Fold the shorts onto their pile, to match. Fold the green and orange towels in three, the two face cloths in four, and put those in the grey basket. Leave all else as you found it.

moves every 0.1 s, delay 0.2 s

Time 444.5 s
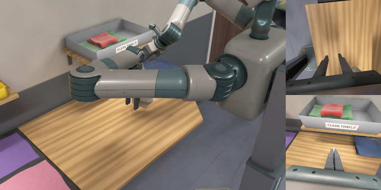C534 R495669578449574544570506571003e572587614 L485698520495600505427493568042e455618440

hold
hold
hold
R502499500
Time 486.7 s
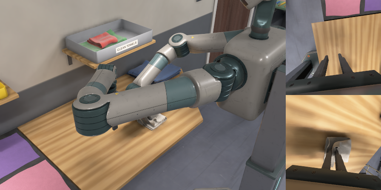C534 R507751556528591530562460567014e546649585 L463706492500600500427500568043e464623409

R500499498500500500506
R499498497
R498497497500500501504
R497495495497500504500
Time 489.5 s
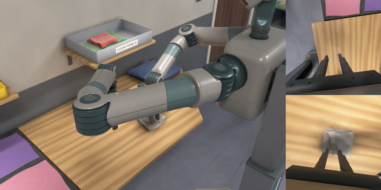C534 R514749552504600504568494573039e561647610 L463706492500600500427500568043e464623408

R502502500
hold
hold
R502499501500500500493
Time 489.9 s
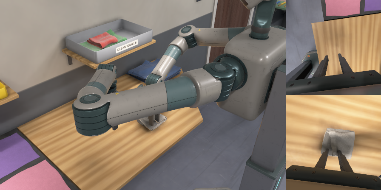C534 R514750552503600504568495573039e562649610 L463706492500600500427500568043e464623408

R503498502500500500486
R503498503
R504498503500500500494
hold
R504499502500500500493
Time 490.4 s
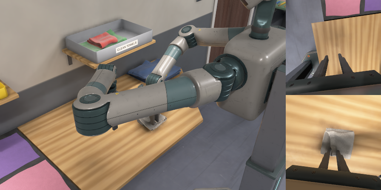C534 R515750553503600504568495573025e562648610 L463706492500600500427500568043e464623408

R503499503
R504500503500500500494
R504499503500500500494
R504499503
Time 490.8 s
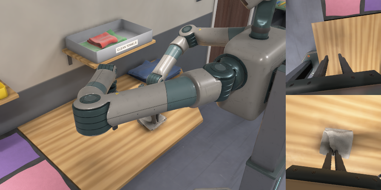C534 R516750554503600504568495573012e563648611 L463706492500600500427500568043e464623408

hold
hold
hold
hold
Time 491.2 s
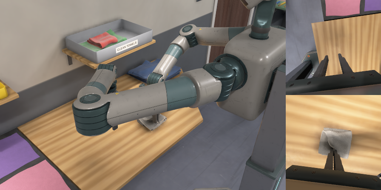C534 R516750555503600504568495573004e563648612 L463706492500600500427500568043e464623408

hold
R501499499501500499500
R501498498502500498500
R500496496505500496500
R498496494507500495500
R497496493508500493500
R498498492508500493500
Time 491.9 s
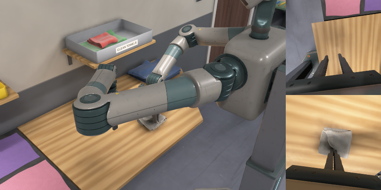C534 R516750554506600506568492573004e562648610 L463706492500600500427500568043e464623408

R498499493509500493500
R499500493509500493500
R499500494508500494500
R500500496506500495500
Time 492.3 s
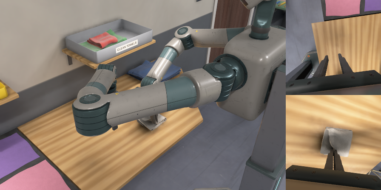C534 R515749552514598515566479572004e555647601 L463706492500600500427500568043e464623408

R500500498
R501500499
hold
hold
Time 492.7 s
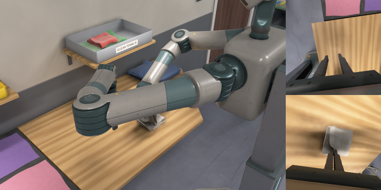C534 R514750550521595523565469570004e550648593 L463706492500600500427500568043e464623409

R500500498498500502510
R498500496497500503520
R496500495494500506500
R496499494491500508506
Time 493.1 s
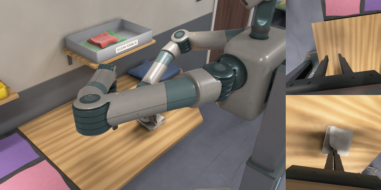C534 R514750550520595522565470570004e550648593 L463706492500600500427500568043e464623409

R497498495489500509500
R497498495489500509500
R495499493490500508500
R493499490492500507504
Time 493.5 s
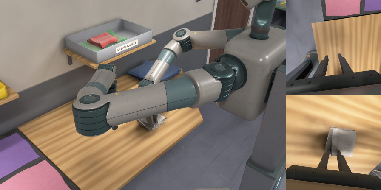C534 R512750548513598514567481572030e553648598 L463706492500600500427500568043e464623409

R491498488493500506500
R491496487495500505504
R492490489496500504500
R494484492497500503500
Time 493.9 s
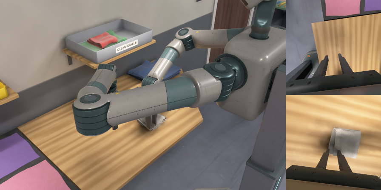C534 R510750545504600504568494573034e557649603 L463706492500600500427500568043e464623408

R496485496
hold
hold
hold
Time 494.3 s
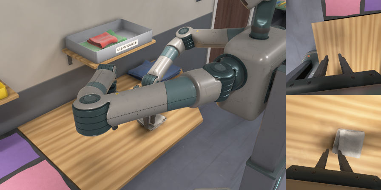C534 R507746542500600500568500573038e557648604 L463706492500600500427500568043e464623408

R503493503499500501503
R505487507499500501509
R509479516498500502500
R512477524497500502504
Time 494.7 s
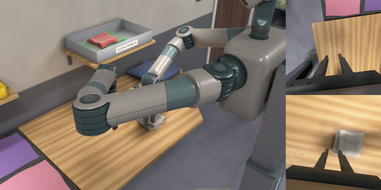C534 R507745543499600500568501573047e557647604 L463706492500600500427500568043e464623409

R515479532497500503500
R517485536496500503503
R517490538497500503500
R517494539497500502500
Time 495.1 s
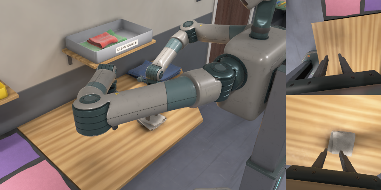C534 R511738551496600497568505573054e563643613 L463706492500600500427500568043e464623409

R518496539497500502500
R517497538497500502503
R516498533
R513499528499500501500
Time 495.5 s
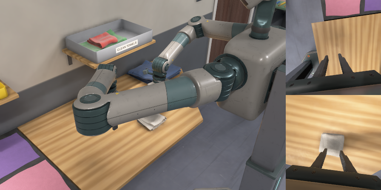C534 R517736564493600493568510573057e575641625 L463706492500600500427500568043e464623408

R510499520499500501500e516497512
R506499514e510495508
R504499507e505497504
hold
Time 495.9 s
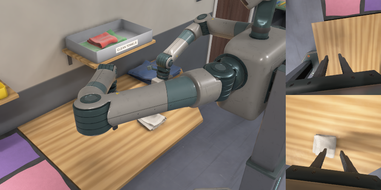C534 R521736573492599491568512573057e585640632 L463706492500600500427500568043e464624408

hold
hold
R500504498
R497511496
R495520493
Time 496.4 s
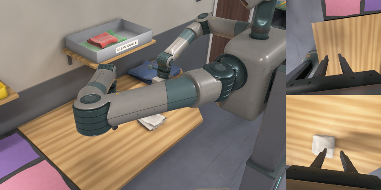C534 R522736574491599491568512573057e586639634 L463706492500600500427500568043e464624408

R493526492
R494531492
R495532493
R498529496
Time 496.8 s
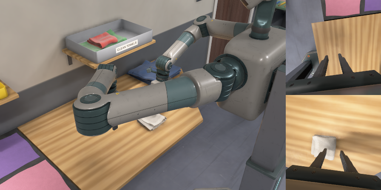C534 R520741572492599491568512573057e584643631 L463706492500600500427500568043e464624408

R499523497
R500517499
R501511499
hold
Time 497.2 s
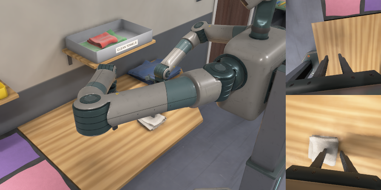C534 R518752570492599491568512573057e582650628 L463706492500600500427500568043e464624408

R502503500
hold
hold
R500502499500500500497
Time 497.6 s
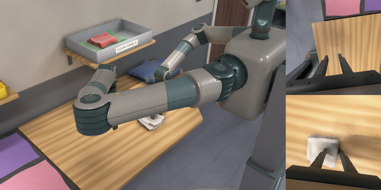C534 R518754570491599491568513573057e582652628 L463705492500600500427500568043e464624408

R499502497
R499501497501500499497
R498501496
R498501496501500499497
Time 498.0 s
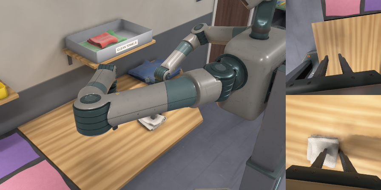C534 R518754570491599491567513573054e582652628 L463706492500600500427500568043e464624408

R498501495
R498501496500500500497
R498501496
R499501496500500500497
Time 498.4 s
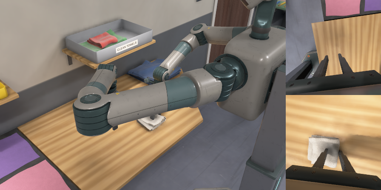C534 R516754569491599491568512573048e580652626 L463706492500600500427500568043e464624408

R499501496
R499501496500500500497
R499501497
R500502498500500499497
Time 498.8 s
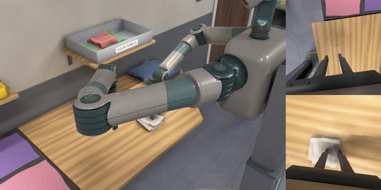C534 R515754568491599491567513573041e579652626 L463706492500600500427500568043e464624408

hold
R501502500501500499497
hold
R502502500501500500497
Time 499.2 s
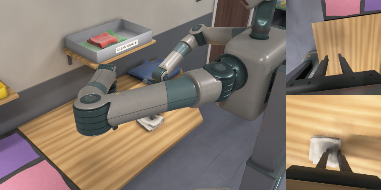C534 R515754567491599491567513573036e579653625 L463705492500600500427500568043e464624408

hold
R503502501500500500497
hold
R503502501500500499497
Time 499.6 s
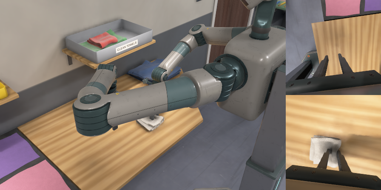C534 R514754566491599491567513573031e578652625 L463706492500600500427500568043e464624408

hold
R503502501501500499497
hold
R503502501501500500497
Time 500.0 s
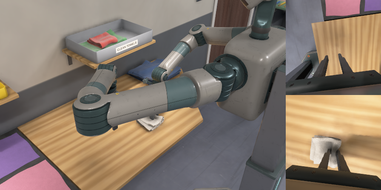C534 R514753566491599490567513573026e579653625 L463706492500600500427500568043e464624408

hold
R503499501500500499497
R502495500
R500488499500500500497
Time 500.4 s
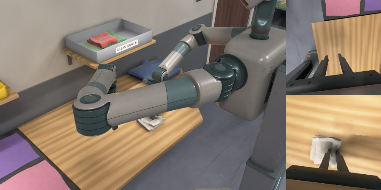C534 R514753566491599491567513573023e579652625 L463706492500600500427500568043e464624408

R498481496
R496476494499500501497
R495474492498500502500
R495473492497500502497
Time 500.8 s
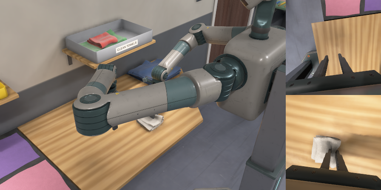C534 R514750566491599491567513573019e578651625 L463706492500600500427500568043e464624408

R496473493
R498472496497502502497
R498472499497504503500e505483508
R500472502497506504497e509486510
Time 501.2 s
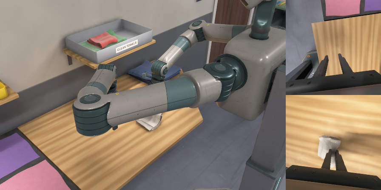C534 R512742563489599488567516572015e578646626 L463705492500600500427500568043e464624408

R501472503497507503500e509485510
R501472505497508503497
R501473506496508503500
R501473506496507503500
